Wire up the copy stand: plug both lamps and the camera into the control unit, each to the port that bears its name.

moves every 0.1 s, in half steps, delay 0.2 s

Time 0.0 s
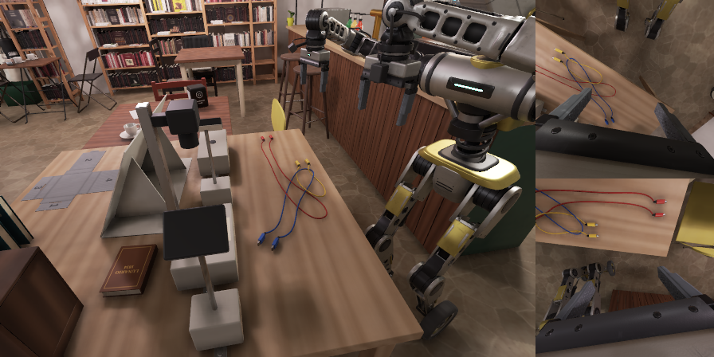C536 R543579504500600500450500587110e589549553 L571568403500600500550500413110e622529355

hold
B504500497
B516500488
B531499476
B544499465
R498502501 B552498459
L498500501 B556498456
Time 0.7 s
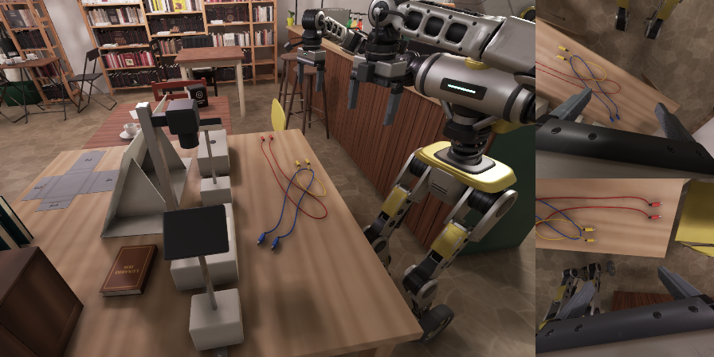C536 R536579506500600500456500590110e586549552 L558568404500600500544500410110e606529352

L500500502 B555498457
B549498461
B539498469
R502500500 B526499479
B511500491
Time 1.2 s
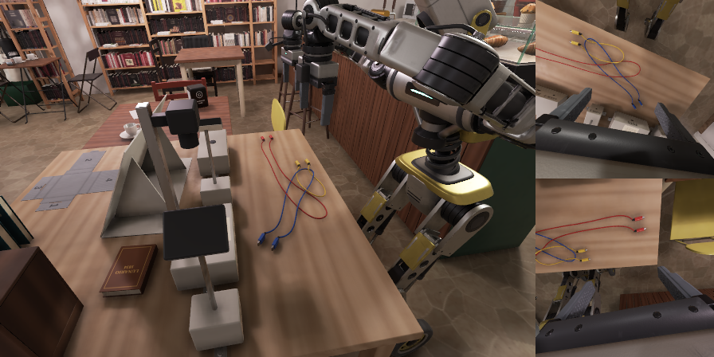C536 R521579512500600500470500595110e578549551 L527568408500600500530500405110e567529350

R502498499 L504498499
L504498499
hold
hold
hold
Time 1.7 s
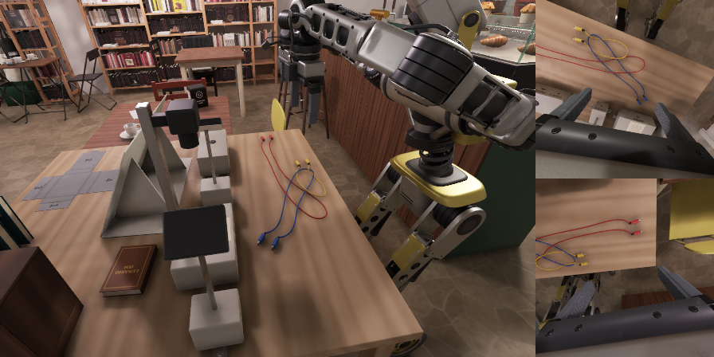C536 R520579513500600500472500596110e577549550 L524568409500600500528500404110e563529350

hold
R495516487500500500494e494500499 L494514490500494500495
R490532473500500500482e486504497 L486530480500488500483
R489538467e479514495 L482538473500484500500
R489538467e481508495 L480540471500484500500
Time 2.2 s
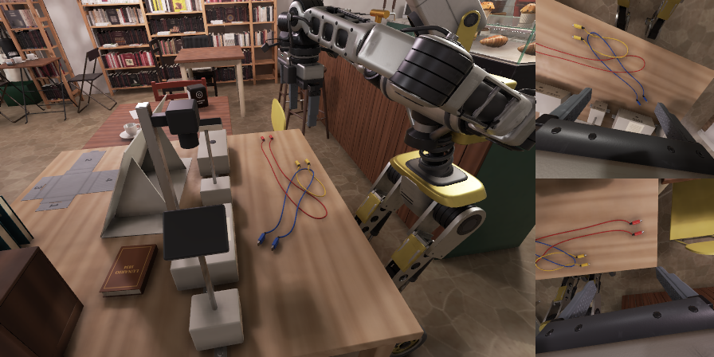C536 R519583510500600500472500596092e575550550 L523571407500600500533500405093e563530349

R489540467e487480493 L480540471500484500500
R486544462500500500487e491446488 L479546466500482500486
R481556448e477432476 L469562456500474500500
R478568437500500500486e457432463 L461576446500468500487
R475572429e441440452 L458584441500466500500
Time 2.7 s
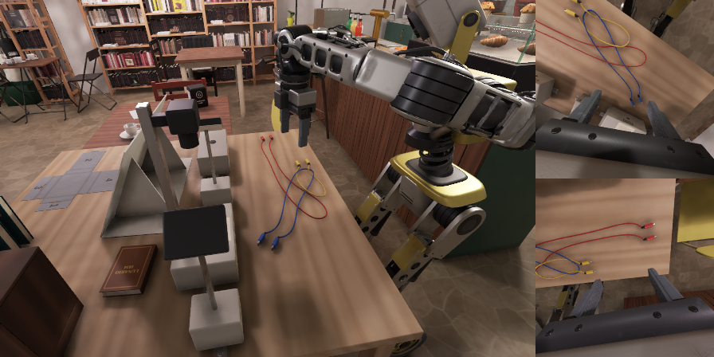C536 R516595500500600501472500596079e570541546 L516584398500600500550500413079e562537343

R476566427498504500493e432450441 L459584439500466500486
R482546436496518493500 L459584439500464502500
R489526448493536484500 L458586441500464502487
R494512462493550476500 L458586441500464500500
R497506470492558472496 L460582442500466500489
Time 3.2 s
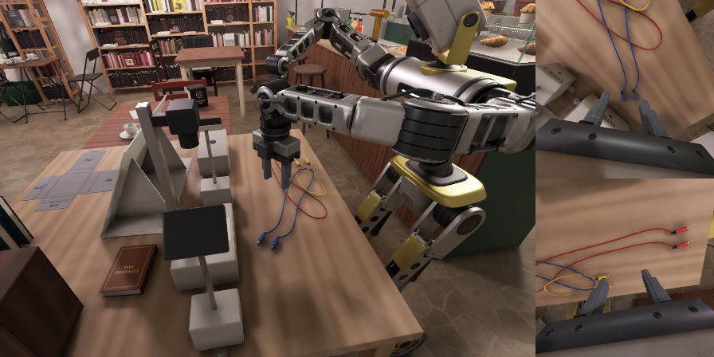C536 R510610482507600498486503599058e553529532 L505608381500600500576500435039e562549337

R498502473492560472500 L463576446500470502500
R499500471492560472497 L470564454500474502497e494528507
R497498469493560470500 L479544468500482500500e496520507
R497498469493558470500 L486522482500490502500
R495496468492558472500 L495510495
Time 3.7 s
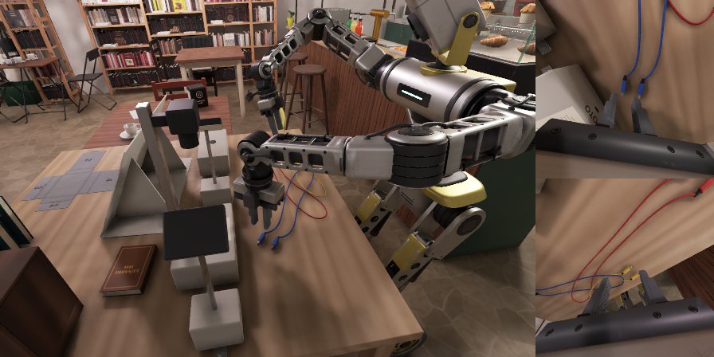C536 R510611473529594481543505590051e545530525 L496627368500600500590500457025e560559338

R495496468492560472495 L500504498500498500500
R493492468492560472500 L500500500
R491492467492560472500
R491492467492560472500
R491494467493560470496
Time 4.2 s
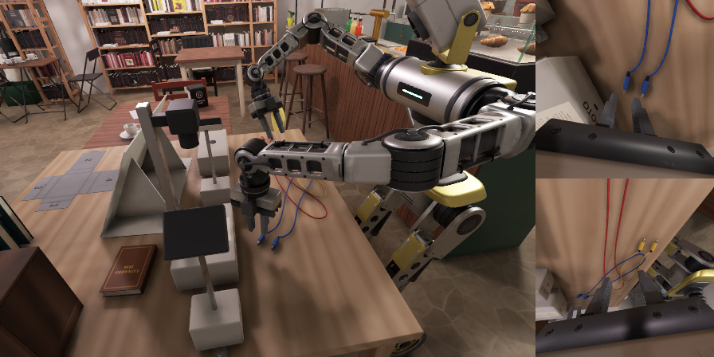C536 R508609464535582455585492553046e543532524 L495628367500600500591500459025e560560338

R489494467493560470500
R487492466492560472497
R487492466492560472500
R487492468493558470500
R486494470493558470500
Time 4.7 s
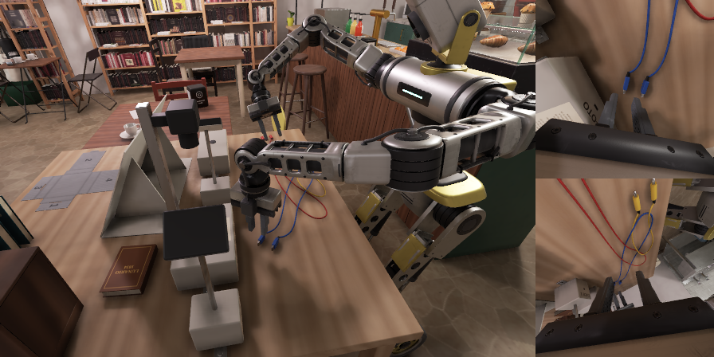C536 R505607455524569432595467500039e544534527 L495628367500600500591500459025e560560338

R486494470492560472496
R486492472492560472500
R485494474494554474500
R488496479495542478500
R491496486495530485500
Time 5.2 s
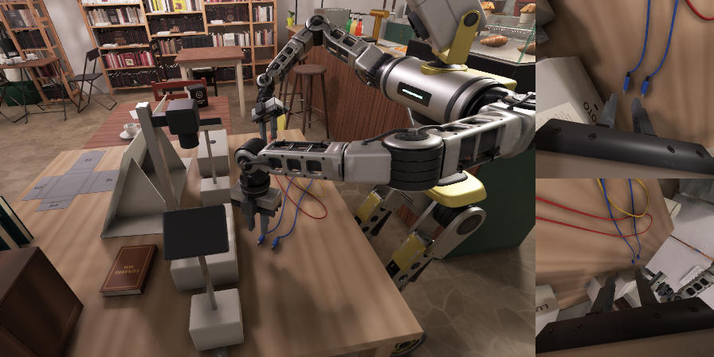C536 R501605447500560420569442457035e548534530 L495628367500600500591500459025e560560338

R496498493498520491500
R497500495499512496500
hold
hold
hold
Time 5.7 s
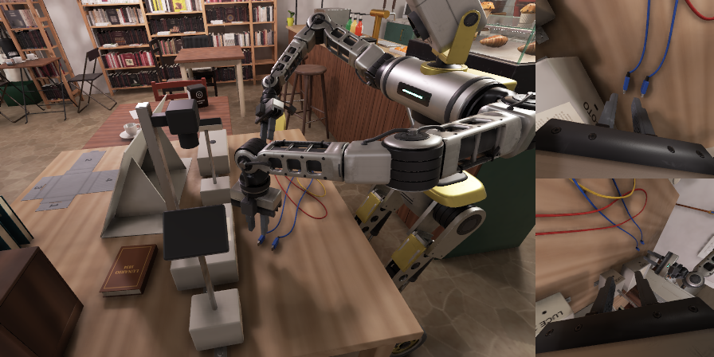C536 R499605445491559420555436447035e548533530 L495628367500600500591500459025e560560338

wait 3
R500498502
R498498508500502500500
R494496515500504500500
R493494521501504502500
R492490527501506502500
R490490533501508502500
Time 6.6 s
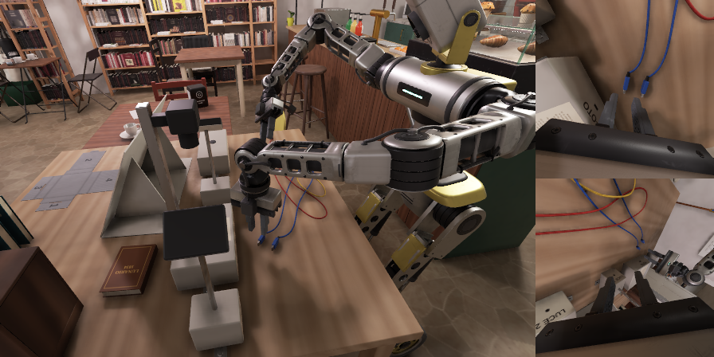C536 R499604447489559420555436446035e550533532 L495628367500600500591500459025e560560338

R489488539501508502500
R488488542501508502500
R490488545501510502500e533508526
R491488547500512502500
R494490546498512501500
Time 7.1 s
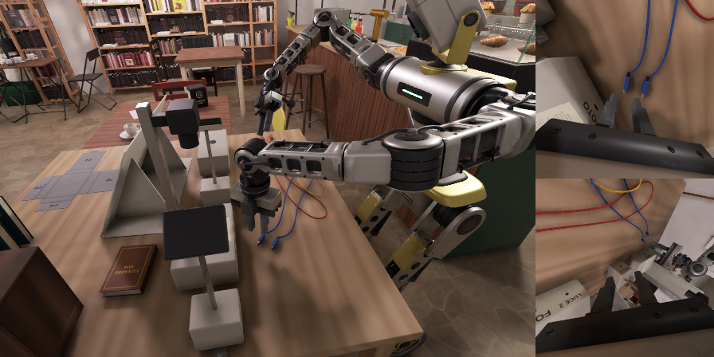C536 R496601457482559422552438441035e558533537 L495628367500600500591500459025e560561338

R496492544498510501500e535518527
R499496541498510500500e536528529
R502500537496510499500e533532526
R503502530494508499500e530534523
R503504521495506497500e522536519
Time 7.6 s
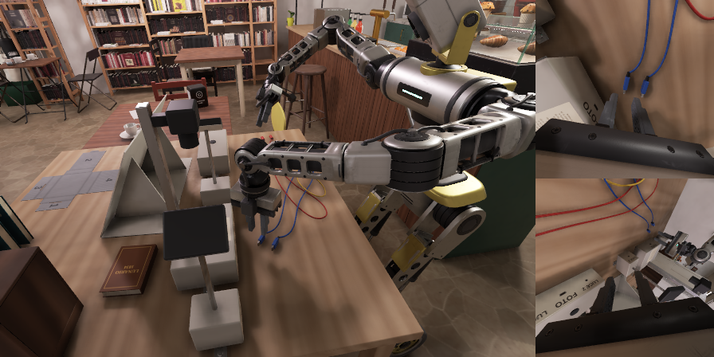C536 R495599470473558423546437437035e568539545 L495628367500600500591500459025e560561338

R505508513495504497500e522542519
R507510506493502496500e517546516
R507512496493500496500e506546510
R505514487495500497500e501548506
R505514477495498497500e493548503
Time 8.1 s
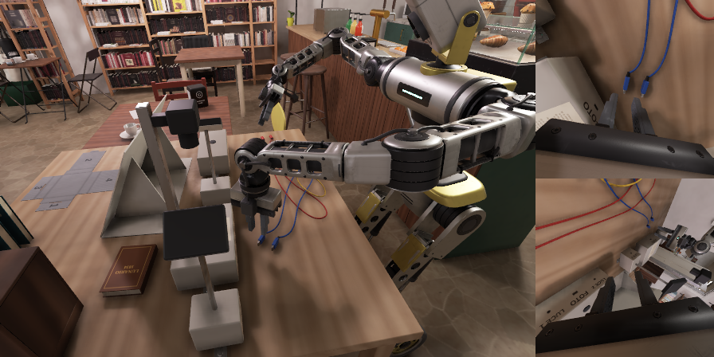C536 R496601474471553420542432440035e573550549 L495628367500600500591500459025e560561338

R505510470497494497500e486542499
R506510466499492498500e481538495
R505508462499490498500e481540494
R506506458499490498500
R504506458500490500500e476532490
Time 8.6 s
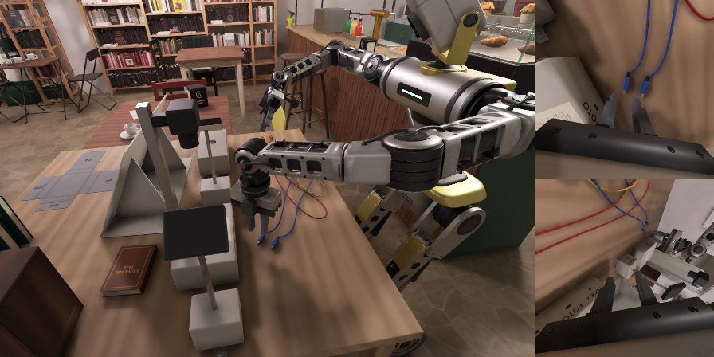C536 R498604466477551417542429444035e569562549 L495628367500600500591500459025e560560338

R504504458504490501500e470514487
R504500458506490501500e468504486
R505500460506490501500e471508485
R504500466505490503500e473508485
R503500470505490503500e475504486
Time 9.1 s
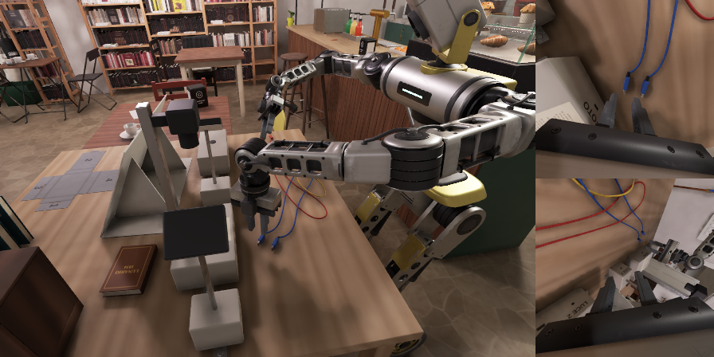C536 R499605454485553417548430447035e561567545 L495628367500600500591500459025e560561338

R502498474505492503500e478504487
R501498478506494501500e482500490
R502498482503494503500e484496490
R501500486503496503500
R500500490504498501500
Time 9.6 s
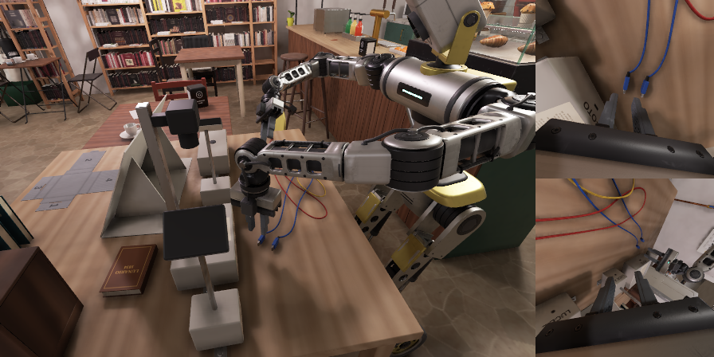C536 R499605447490557419554434447035e556568542 L495628367500600500591500459025e560560338

R499500494502498500500
hold
hold
L500518500
L500538500
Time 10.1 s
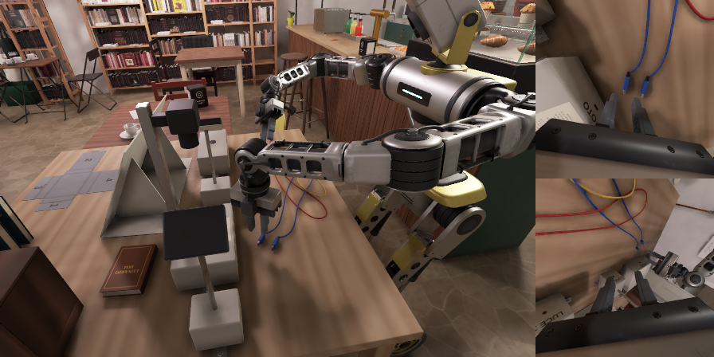C536 R499605445491559420556436447035e554568541 L495628367500600500591500459025e560560338

R500500500 L500546500498500500500
L498542500
L498536500
L500530500
L500516500
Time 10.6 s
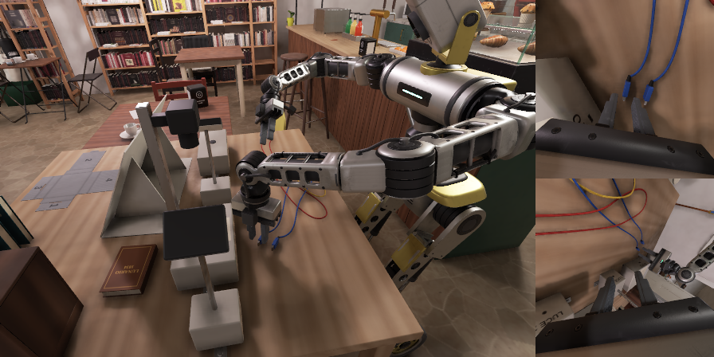C536 R499605445491559419556436447035e554568541 L495638367500600500591500459025e560567340

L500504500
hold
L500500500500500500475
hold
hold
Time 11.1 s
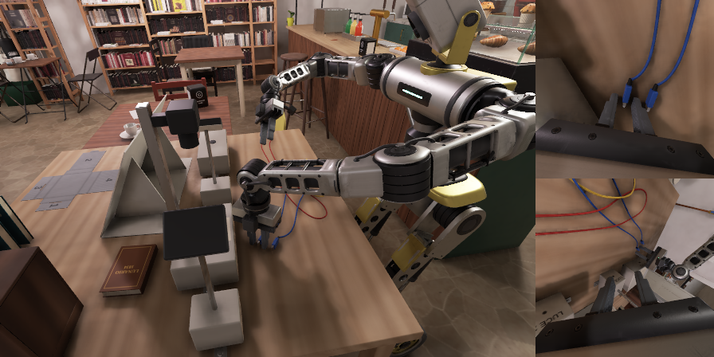C536 R499605445491559419556436447035e554568541 L495641367500600499591500459017e560568341

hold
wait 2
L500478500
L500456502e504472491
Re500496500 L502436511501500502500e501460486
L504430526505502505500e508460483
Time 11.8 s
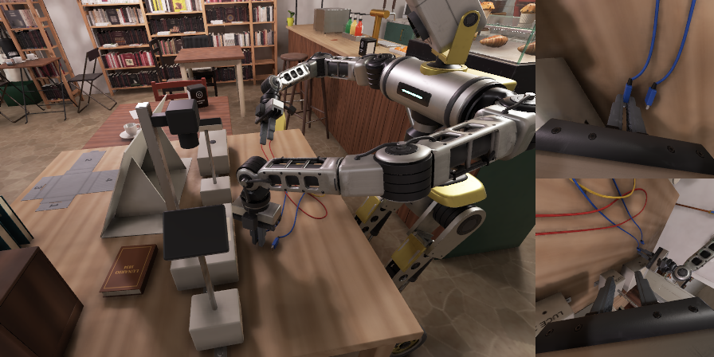C536 R499605445491559419556436447035e554569541 L495636367500600500591500459008e560565340

L504442554515510522500e518470465
L505462585524516538500e527486453
L505470602528520546500e529496455
R501500496 L508474609531520544500e522508466
R506502481 L509476611531520544500e516516477
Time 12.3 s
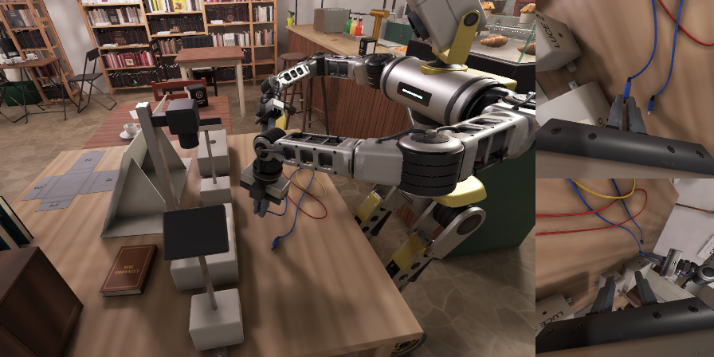C536 R499605445491559419555436447035e554568541 L496622384476596516583529452008e565558331

R513508462 L512478609531520544500
R517514442 L512480601529520542500
R520514433 L510478589526518537500
R517512442 L508484563518512527500e499524504
R511508461 L505488540510508517500e499518504
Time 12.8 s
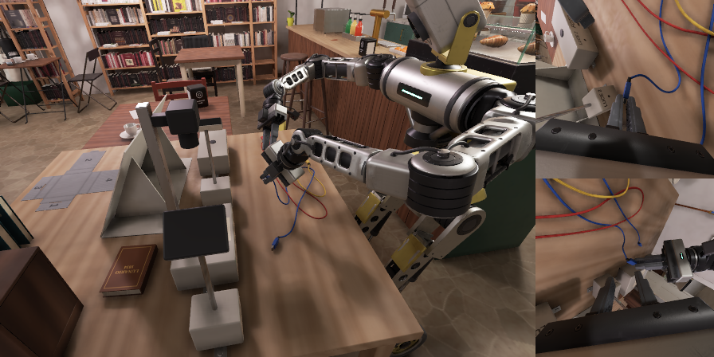C536 R503607433491559420556436447035e549570536 L499616413448571547554570453008e567566327

R506504481 L504494519504504507500e500510502
L501500504
R500500500
L498500500500500500500
hold
hold
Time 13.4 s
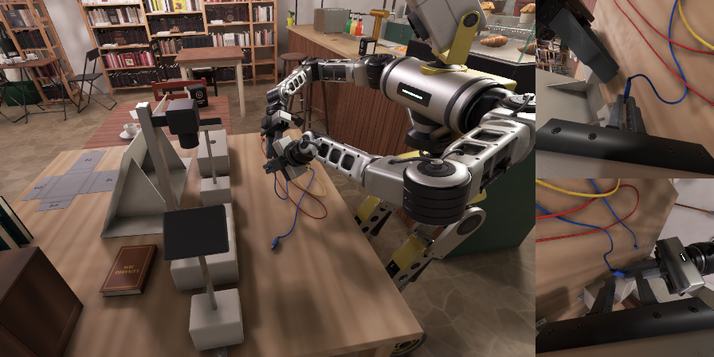C536 R505609428491559419556436447035e546571534 L500614418444565552546576455008e567568328

hold
R496504501495492505500
R493508503488482509500
R491512504482474514500
R488512506479468518500
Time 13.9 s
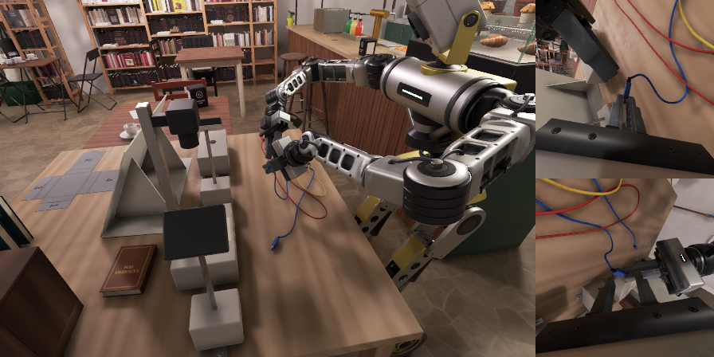C536 R504609428495555417561436454035e546573534 L500614418444564552546576455008e567568328

R488514507477464519500
R488512507477466519500
R491510504482474516500
R495506503487482511500
R498502501492490506500
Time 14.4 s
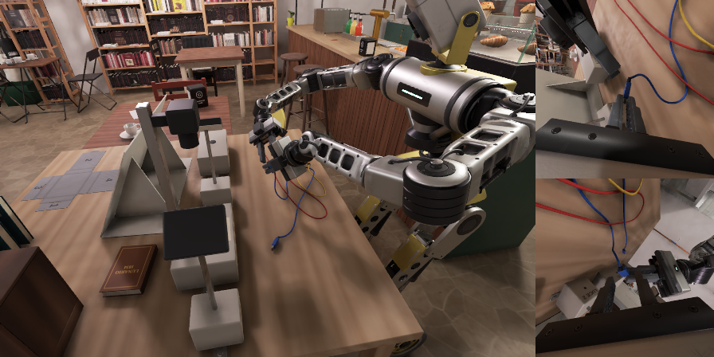C536 R501613430513538408580441487035e545582530 L499614418444565552546576455008e567568328

hold
hold
hold
hold
R502502499498498491500
R503504497494494482500
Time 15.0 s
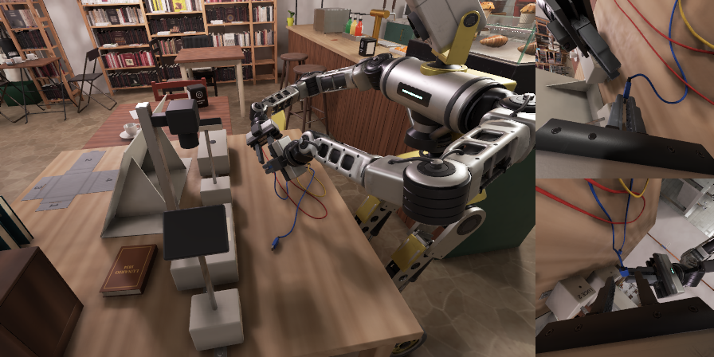C536 R500613430516535408582443492035e545584528 L499614418444564552546576455008e567568328

R501506494491488469500
R504506493487484460500
R504506491484482455500
R504506491482482453500
R502506492483482451500
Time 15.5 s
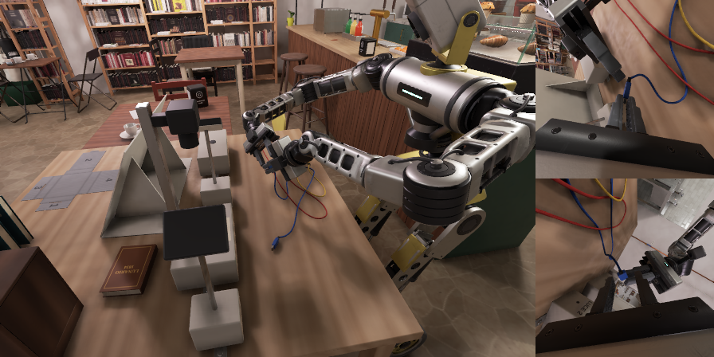C536 R501614428535518408561421508035e540590519 L499614418444565552546576455008e567568328

R502506492483482451500
R500506492483482451500
R499504494483482451500
R499504494484482453500
R497504495484482455500
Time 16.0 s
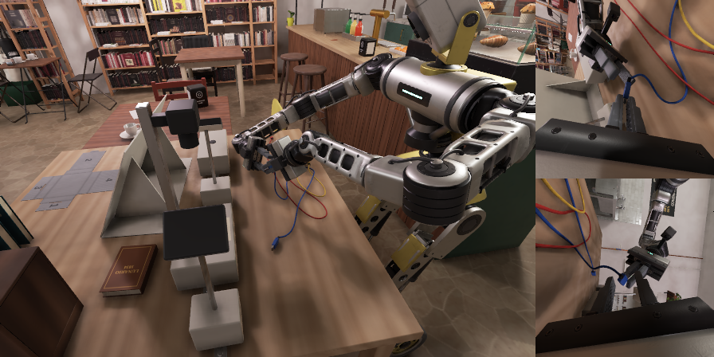C536 R501616426551481416515406530035e535599499 L499614418444565552546576455008e567568328

R497504495486486462500
R498502501500500500500
hold
hold
hold
